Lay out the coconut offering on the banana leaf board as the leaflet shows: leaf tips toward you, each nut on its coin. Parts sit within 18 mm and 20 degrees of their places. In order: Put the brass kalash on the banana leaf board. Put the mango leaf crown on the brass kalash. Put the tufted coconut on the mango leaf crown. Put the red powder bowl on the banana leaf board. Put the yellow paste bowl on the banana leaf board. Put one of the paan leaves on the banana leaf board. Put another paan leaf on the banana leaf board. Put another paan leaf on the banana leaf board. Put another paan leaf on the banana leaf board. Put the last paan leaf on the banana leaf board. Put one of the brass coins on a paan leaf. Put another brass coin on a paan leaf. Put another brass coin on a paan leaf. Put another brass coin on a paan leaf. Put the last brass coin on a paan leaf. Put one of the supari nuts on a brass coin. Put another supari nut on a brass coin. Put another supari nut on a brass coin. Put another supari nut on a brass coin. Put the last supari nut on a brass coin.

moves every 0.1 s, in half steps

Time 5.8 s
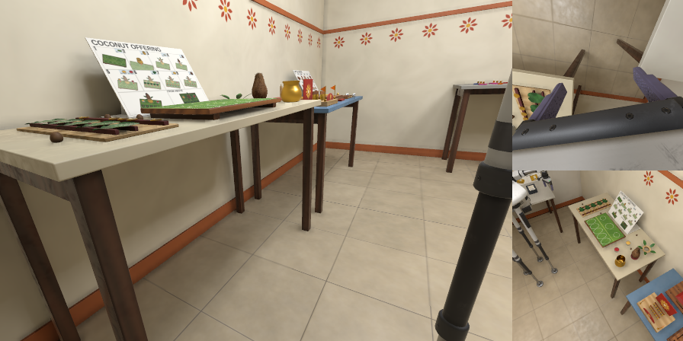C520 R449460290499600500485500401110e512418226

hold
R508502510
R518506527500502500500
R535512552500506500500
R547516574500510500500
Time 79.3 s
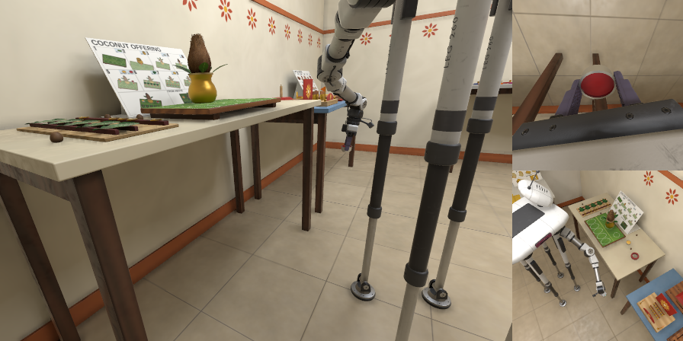C520 R615585560483598505471500404052e570489495

R496474495
R489448491
R479418484500498500500
R472402477
R463392476500498500500
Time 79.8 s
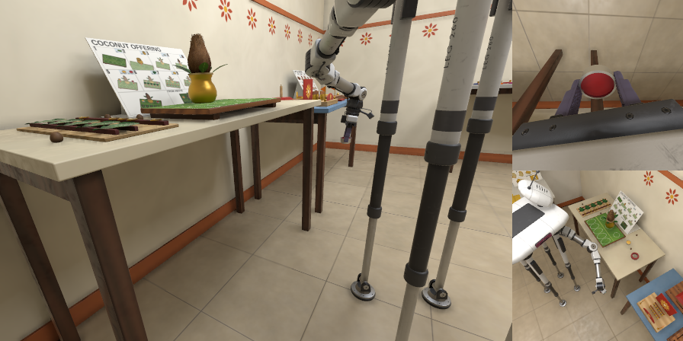C520 R611571556483598505472500404052e556483497

R460390473
R456392473
R454392472
R450394471500498500500e427454487
R447394472e430458482
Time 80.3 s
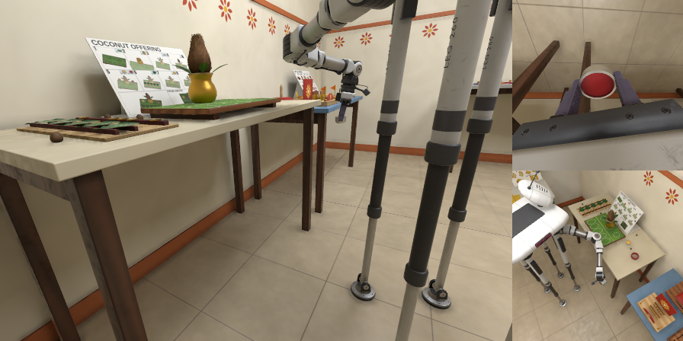C520 R600544549483598506473501404052e536470496

R447396472
R445398471497498501500
R440402472
R434404473
R427410473
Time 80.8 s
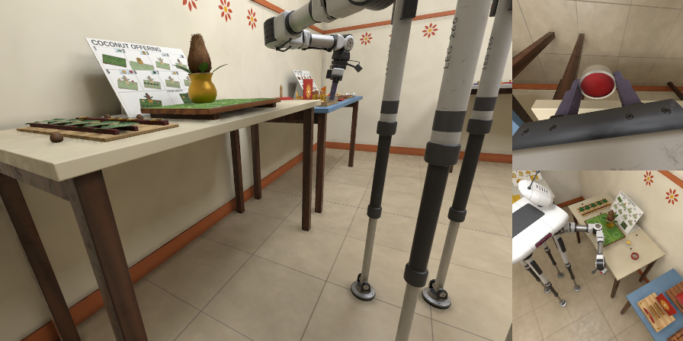C520 R585519541483598505474500404052e519458489

R420416473500498500500
R410426473e430438446
R404436474
R399446475
R395456478
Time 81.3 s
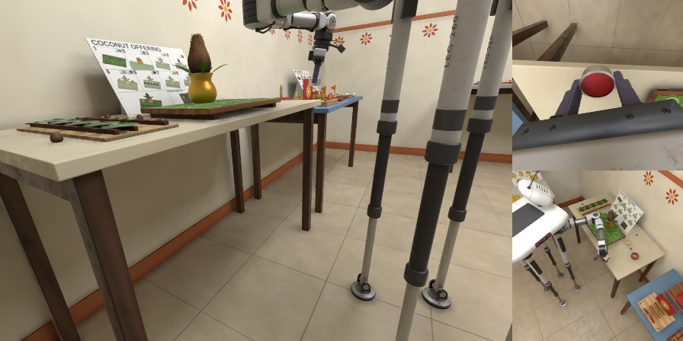C520 R563501534483598505475500403052e502445474

R391464480
R388472480
R384482483
R383490484500498500500
R385498485
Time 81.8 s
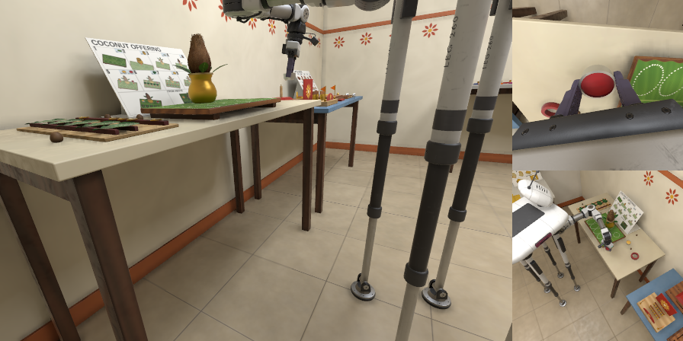C520 R534495529483599504475500403052e489442454

R384502487
R384506487
R385510488e480512441
R385512488
R385514488500498500500
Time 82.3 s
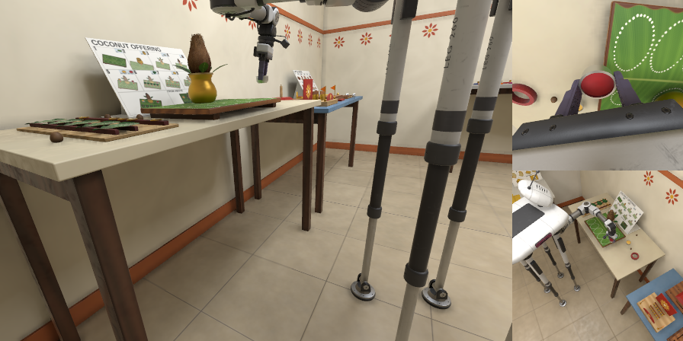C520 R504497526483599504475500403052e483443438

R385516488
R388522488
R392530488
R405536492
R431540492
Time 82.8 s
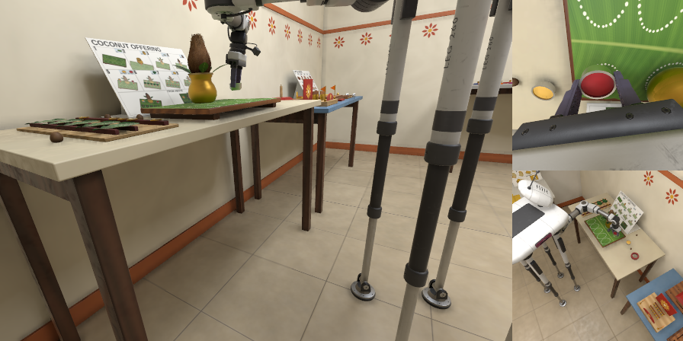C520 R476503523483599504476500403052e481446430

R459538497
R482524498
hold
R500500500
hold
hold
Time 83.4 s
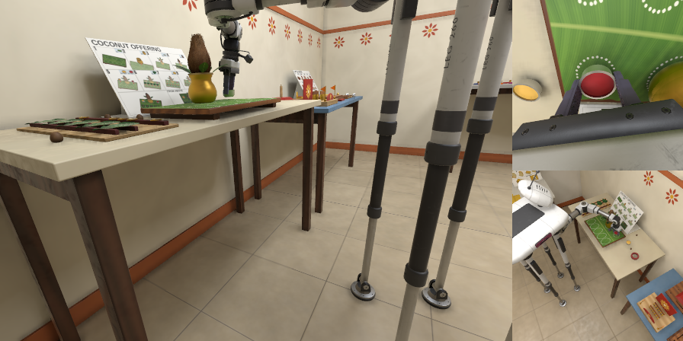C520 R470508523483598504476500403052e481449429

R495506504
R490514508e502514508
R490518508
R496514507
R498508503500500500500
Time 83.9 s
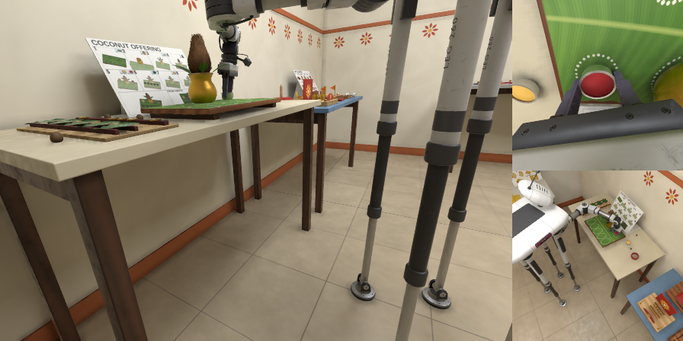C520 R468511524483598504476500403052e481451431

R500506500500500500518
hold
hold
hold
hold
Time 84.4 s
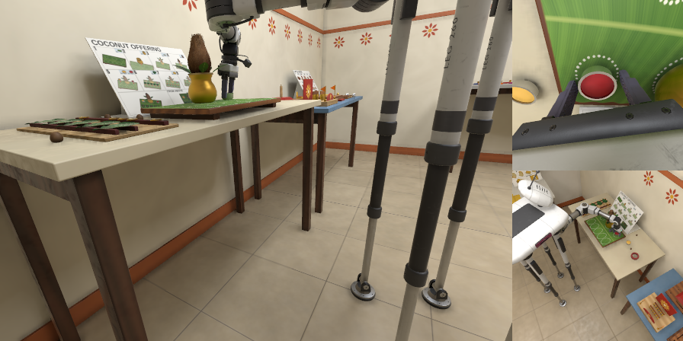C520 R468512524483598504476500403070e481451431

hold
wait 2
R503482502
R509464508500502500500
R518458538502510504500
R527466568502516508500
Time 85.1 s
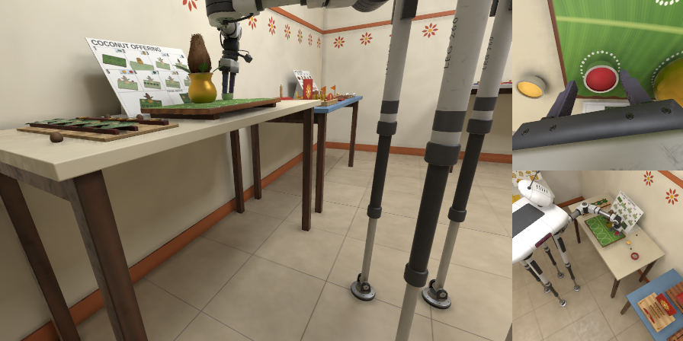C520 R470506527482598505474501404070e481448433

R531476590502520511500
R530484599502520511506
R528496603505520511500
R524510600505520511500
R513534588505520511500
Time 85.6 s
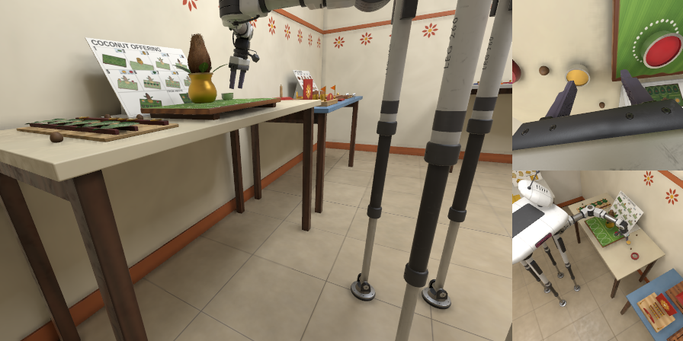C520 R477503552475596512457500410076e488446454

R501550570506518509500
R492554545506514506500e516536530
R489544524504510505500
R492528509
hold
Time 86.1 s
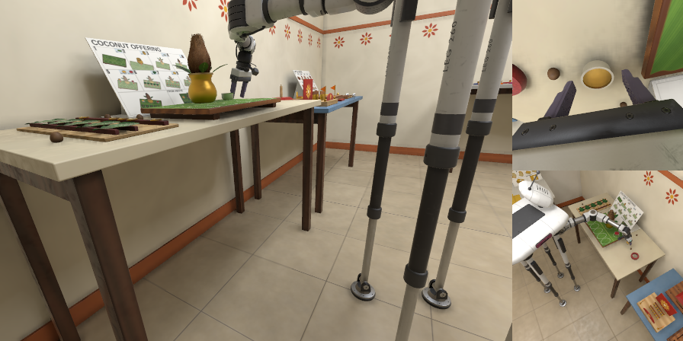C520 R476513563471594517447500415076e493452462

hold
hold
hold
hold
R495512504
R490524508
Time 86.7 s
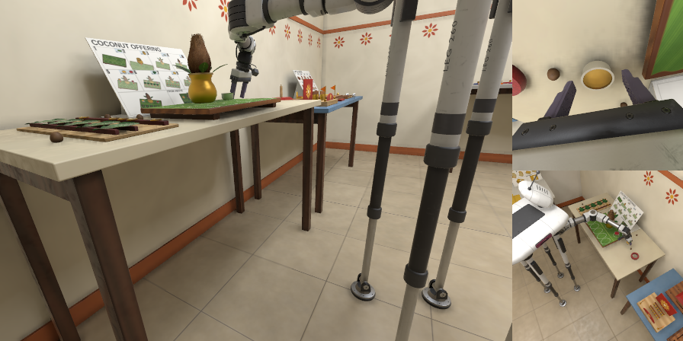C520 R476514563471594518447500415076e493453462

R489528509
R491522506
R494512501
hold
R500500500
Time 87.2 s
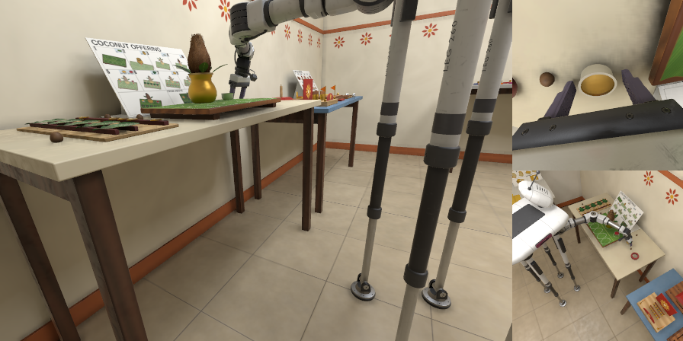C520 R474519564471594518447500415076e494455464

R500500500500500500470
hold
hold
hold
hold
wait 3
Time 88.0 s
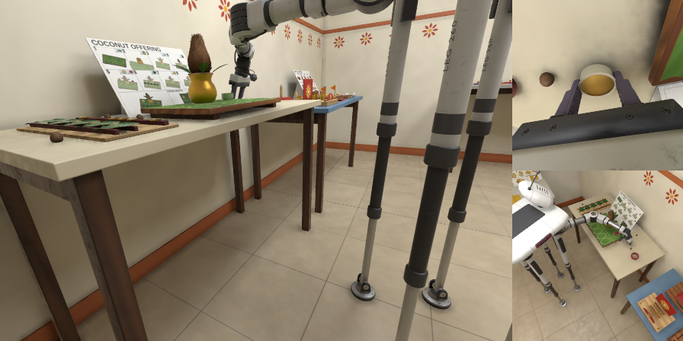C520 R474519564471594518447500415052e494455464

R500476500500502500490
R501450498
R504416493502504501500
R508398484500504500500
R517390468500506500500
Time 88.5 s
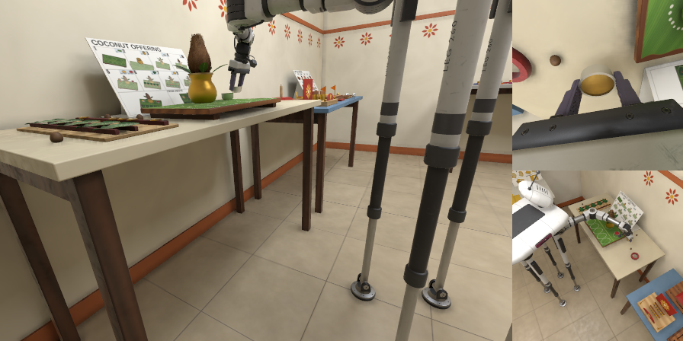C520 R475501562471594519445500417052e492447461

R527398453501506498500
R539416435500506500500
R548432421498506499500e473466429
R553450410498506499500
R551466402500506500500
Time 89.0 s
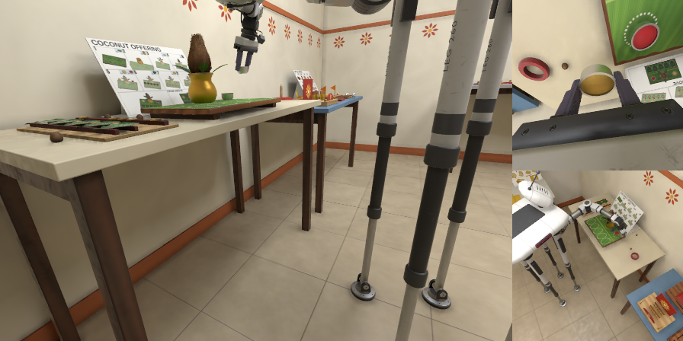C520 R487484543472594521440500420052e485436444

R538474393500506500500
R524476389498506499500
R502474386498506499500
R486472387498506499500e490498385
R471470389499506497500
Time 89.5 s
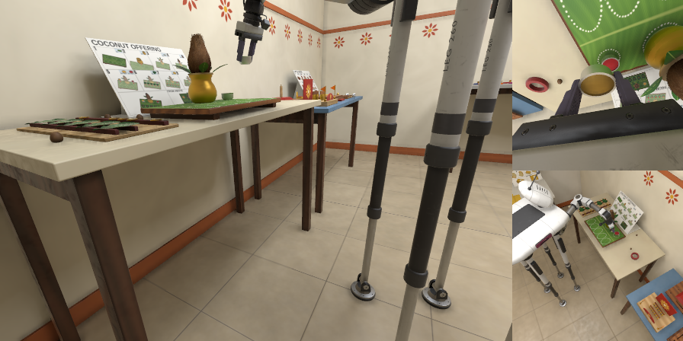C520 R489477515473594522436500423052e481432418

R459472393499506497500
R449474396500506500500
R442474399500506500500
R437472403500506500500
R434472405500506500500e527516410
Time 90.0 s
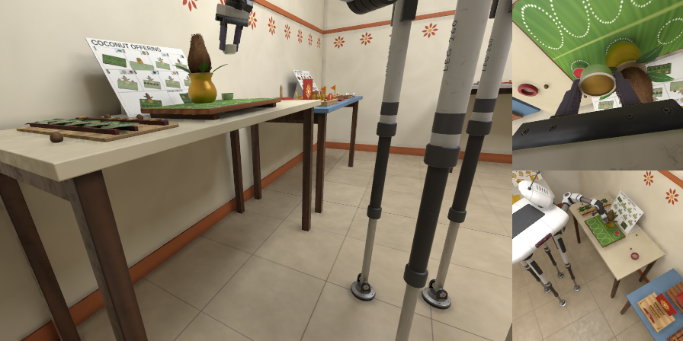C520 R475470489475594524432501427052e485434389

R431472408
R429474409
R427480411498500499500
R424488413
R421510421
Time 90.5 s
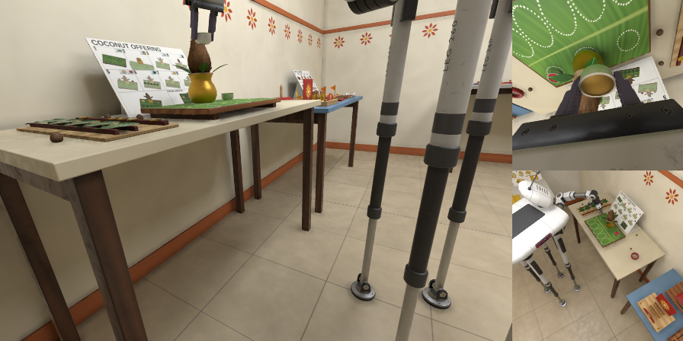C520 R456465466476594524431501428052e492438370

R419532431
R422560451
R428580467
R438596485
R446604498
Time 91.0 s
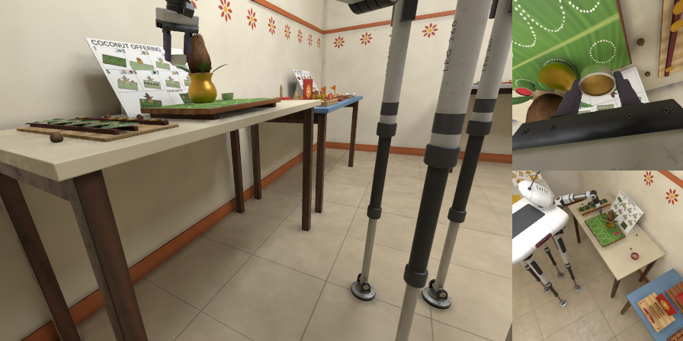C520 R438483456476594524431500428052e495448365

R456608512e491562518
R461606519
R468596522
R477582521
R487562516
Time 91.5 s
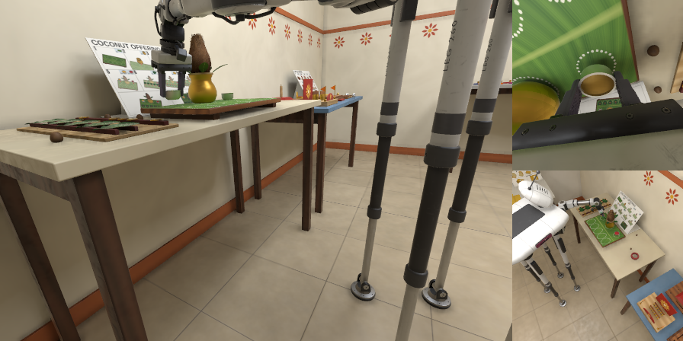C520 R429508460476594523431500428052e492461370

R492542509
R496522507
R498510503500500500518
hold
hold
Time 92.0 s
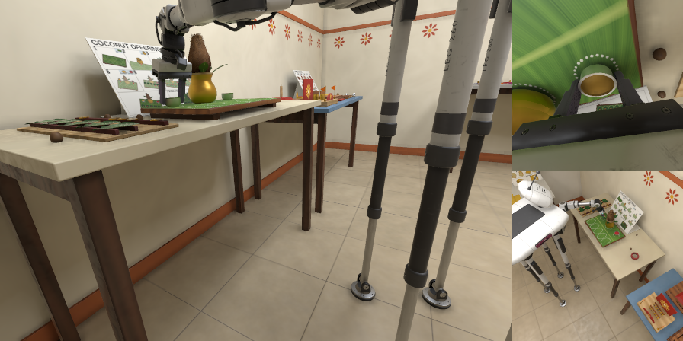C520 R428511461475594523431499428055e492463371

hold
hold
hold
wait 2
R505484496500498500500
R508470491498492499500
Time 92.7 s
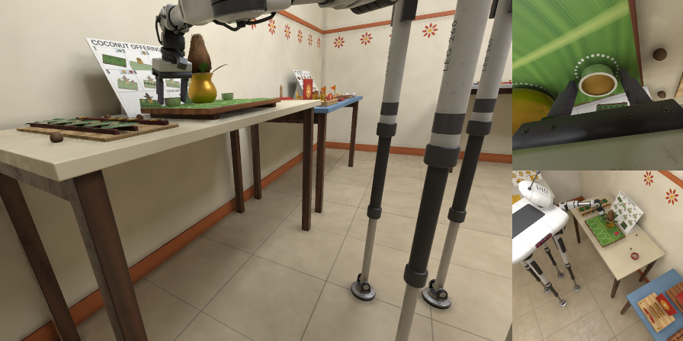C520 R429511461475594523431500428070e492463371

R507468486498480496500
R504478486496470495500
R502484482494462494500e494492508
R502486482494460494500e496494507
R502490479497460493500e496490507
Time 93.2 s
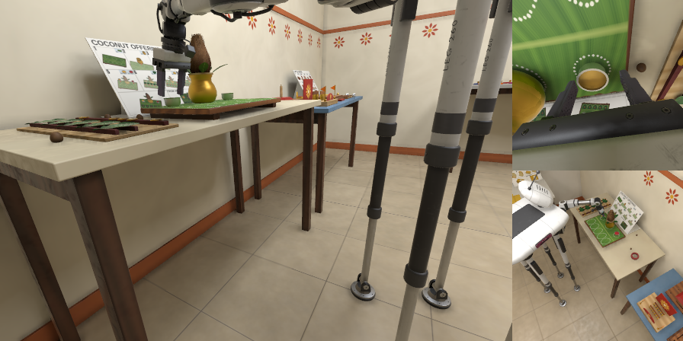C520 R430505457474596513455500410070e491459371

R501492477497460493504
R502492475496460492500
R506492477496460492500
R508490481498462492500
R512490482500462493500
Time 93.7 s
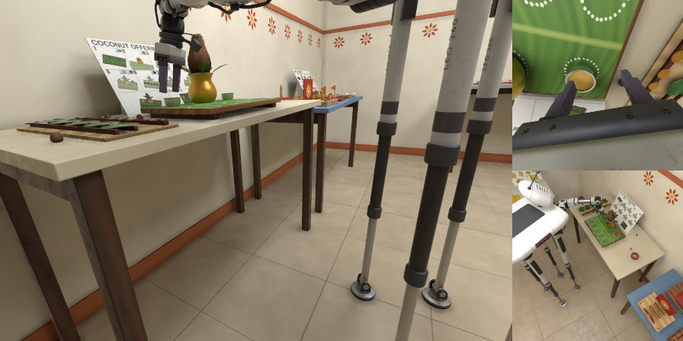C520 R431503451478598503489500401074e490456372

R516492487498460492500
R520492492498460492500
R522494496500460493500
R524494497500460493500
R523498498501460491500
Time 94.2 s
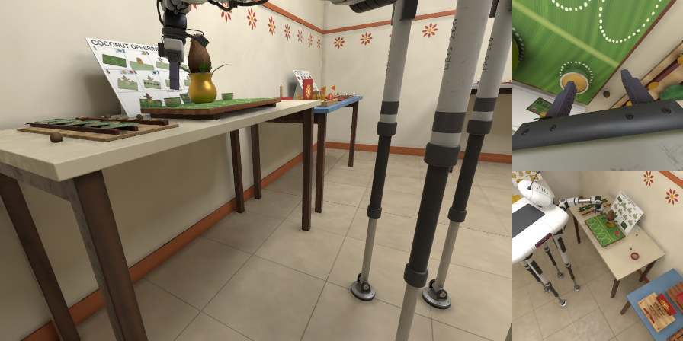C520 R436501449485599496525500403074e490455373

R522502500503462492500e497514508
R517510499503464492500
R512516501502466494500
R506518499501472496500
R503514499502480497500
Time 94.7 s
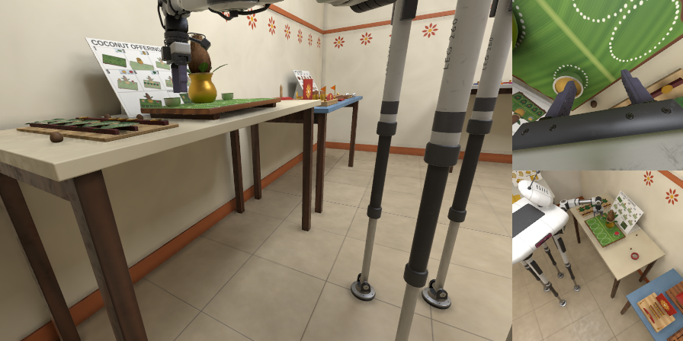C520 R440504449492600495552500414074e490458374

R501508498501488498500
hold
R500500500500500500500
hold
hold
B503503500
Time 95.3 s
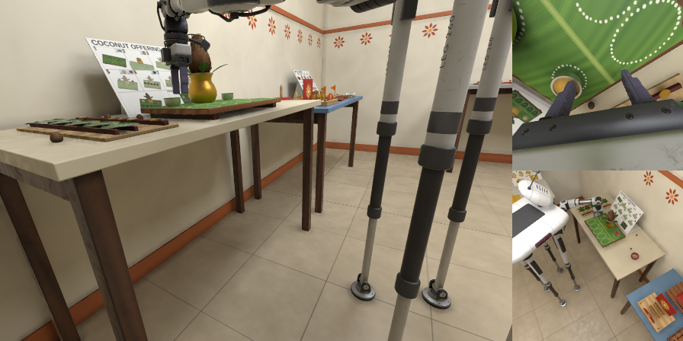C520 R440505449493600495555500416074e490459374

B508509500
B515517500
B521524500
R498502499 B526530499
B531534499
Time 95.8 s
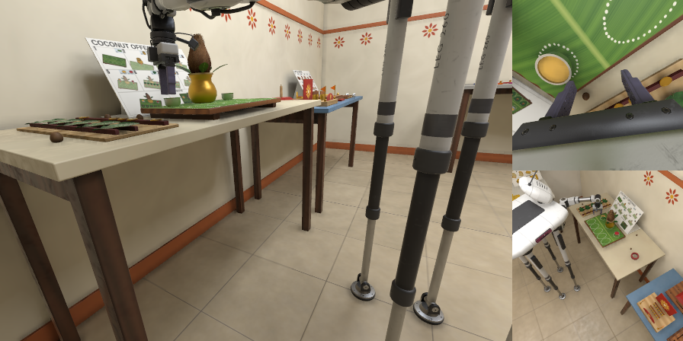C520 R431504441493600495554500416074e480459367

B534538499
B536541500
B537543499
B538543499
B538542499
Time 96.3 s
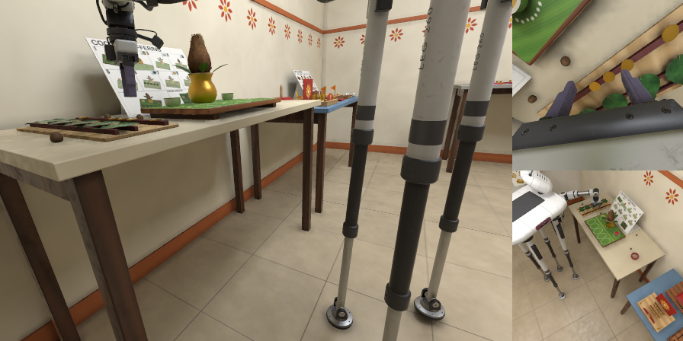C520 R409505424493600495554500416074e459459349

B536540500
B532537500
B528532500
B524527499
B519521499
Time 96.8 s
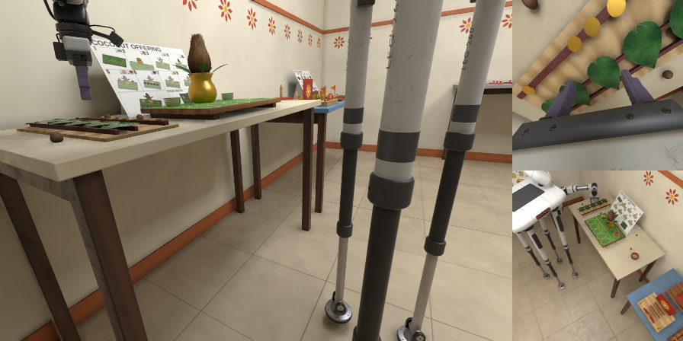C520 R391505409493600495554500416074e440459334

B513514500
B506507500
hold
hold
hold
